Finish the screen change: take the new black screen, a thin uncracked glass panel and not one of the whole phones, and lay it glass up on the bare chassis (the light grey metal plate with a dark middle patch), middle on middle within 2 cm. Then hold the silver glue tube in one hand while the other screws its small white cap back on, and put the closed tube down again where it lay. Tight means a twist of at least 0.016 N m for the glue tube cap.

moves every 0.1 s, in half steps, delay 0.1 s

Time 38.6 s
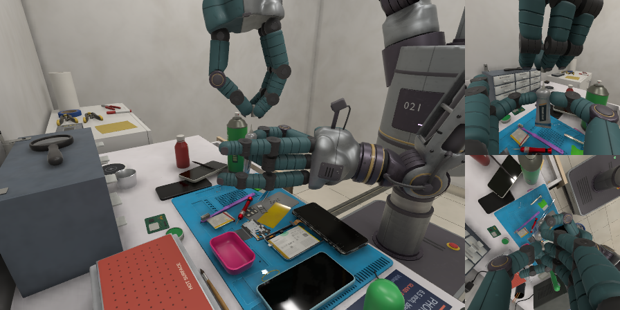C523 R512529382513599500599487506003t500484732i537508732m500516735r463508732e560405470 L510551382406491532532497595026t500530708i537361726m500476710r463375732e626452345

R497514503504500501500
R497518503
R497516503503500503500
R499514504
R501514501
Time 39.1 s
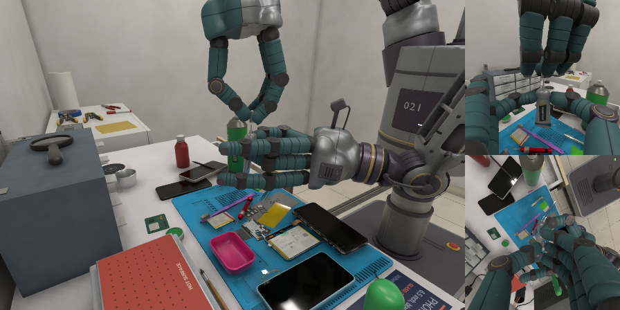C523 R511533382512599503599488506003t500484732i537508732m500516735r463508732e559408467 L510551382406491532532497595026t500530708i537361726m500476710r463375732e626452345

R501512501
R501512501
R501510501
R501508501
R501504501
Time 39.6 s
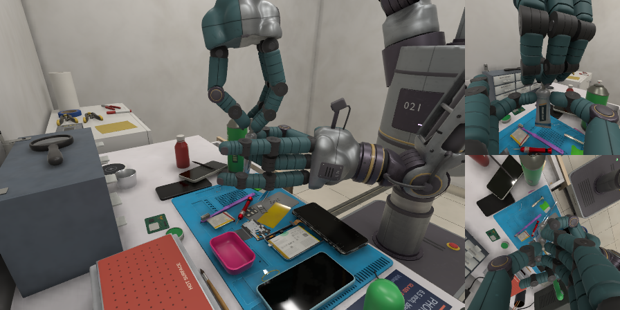C523 R511537382512599503599488506003t500484732i537508732m500516735r463508732e559410466 L510551382406491532532497595026t500530708i537361726m500476710r463375732e626452345

hold
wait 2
Rt500502499m500494498
Rt500501500m500499500
Rt500499500i500501500m500501500r500501500
Rt500498500i500502500m500502500r500502500
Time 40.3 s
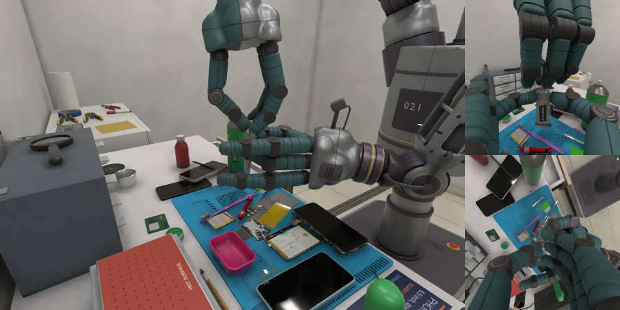C523 R511538382512599503599488506005t500483732i537508732m500517735r463508732e559410467 L510551382406491532532497595026t500530708i537361726m500476710r463375732e626452345

Ri500503500m500502499r500503500
Rt500497500i500504500m500502500r500504500
Rt500493500i500510501m500506500r500510501
Ri500510502m500505500r500510502
Ri500508502m500503500r500508502
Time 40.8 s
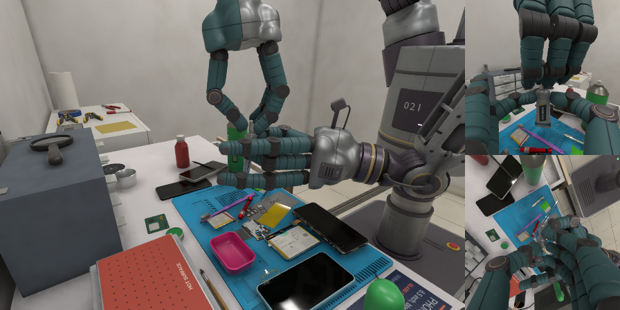C523 R511538382512599503599488506017t500477732i537518733m500522735r463518733e559410467 L510551382406491532532497595026t500530708i537361726m500476710r463375732e626452345

hold
Rt500499500i500503500r500503500
Ri500502500r500502500
R504496501499480499500
R504496501497444500500
R504498501497416500500
